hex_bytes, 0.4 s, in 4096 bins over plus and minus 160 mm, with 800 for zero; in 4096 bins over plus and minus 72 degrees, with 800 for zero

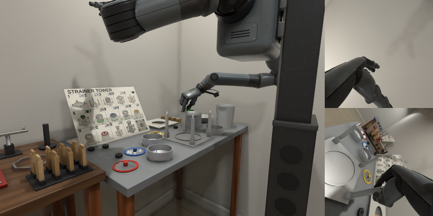R 127 171 1070, -36 88 31, -84 -15 -53, 2, tips 17 31 123, 24 55 125, 6 44 67, -13 42 60. L -295 -320 907, -100 -4 2, -2 8 -100, 96, tips 17 13 122, 29 -106 123, 6 -107 125, -18 -107 121. Base. Camera 312, 0 15 99, 100 0 0

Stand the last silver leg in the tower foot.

8387EE876800800800FEF800800800800800800800800800800800800800800800800800800000800800800800800800800800800800800800800800800
